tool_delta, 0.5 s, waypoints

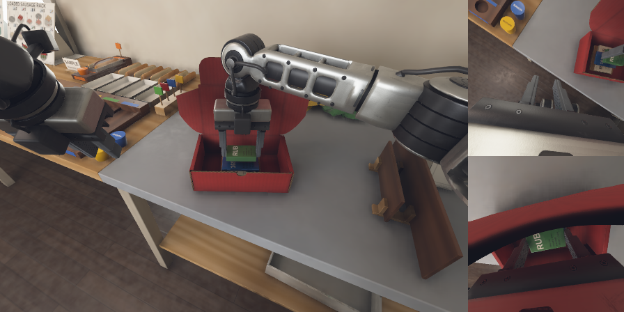R 17 314 381, 0 100 1, 100 0 -2, 69. L -215 216 264, 2 91 42, 100 0 -5, 30. Base. Head 2 41. Camera 378, 0 66 76, 100 0 0

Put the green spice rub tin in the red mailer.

R500500523500500500513 L500500500
